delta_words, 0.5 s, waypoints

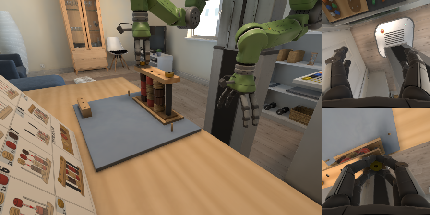R -78 132 717, 0 100 0, -20 0 98, 0, tips 19 -7 145, 18 6 145, -18 7 145, -18 -6 145. L 274 287 556, 0 100 0, -28 0 96, 126, tips 18 74 147, 18 -74 147, -18 -74 147, -18 74 147. Base. Camera 1095, 0 43 90, 100 0 0

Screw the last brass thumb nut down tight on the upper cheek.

R up 2 cw 59t500502500i500498499m500496499r500503499 L near 1 B500500500
